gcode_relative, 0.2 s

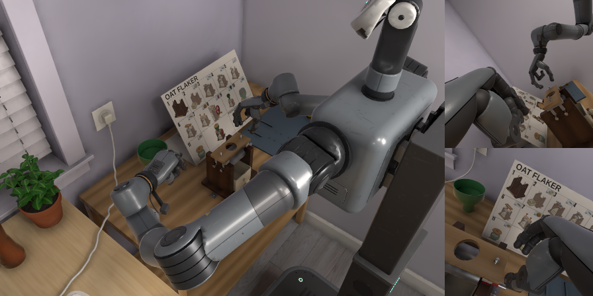R 471 -74 203, -1 21 -98, 100 1 -1, 43, tips 17 18 123, 26 78 124, 6 77 124, -13 40 65. L 455 236 245, 16 -65 -74, -19 72 -67, 0, tips 23 -44 80, 24 -48 124, 6 -44 75, -13 -40 67. Base. Camera -180 725 1090, 50 -52 -69, -72 -69 0

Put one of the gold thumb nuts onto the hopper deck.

T1 G91 G1 X4.7 Y-44.1 Z-11.2 A-1.2 B0.2 C-2.2 S42.9
T1 M100 (thumb) 0.0 -0.1 -0.3
T1 M100 (index) -0.1 0.0 0.1
T1 M100 (middle) 0.0 0.3 0.5
T1 M100 (ring) 0.0 -0.4 1.3
T2 G91 G1 X4.5 Y2.7 Z-0.8 A-0.3 B0.1 C-0.6 S0.0
